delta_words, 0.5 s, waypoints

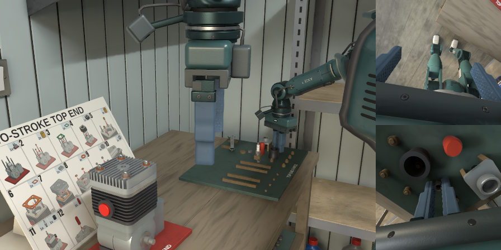R 321 485 1305, 0 100 0, -55 0 84, 12. L 28 157 465, 0 100 0, 17 0 99, 110. Base. Camera 516, 0 29 96, 100 0 0

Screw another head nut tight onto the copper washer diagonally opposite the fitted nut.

R left 4 up 34 near 3 tipaway 0 close 12 B500500500
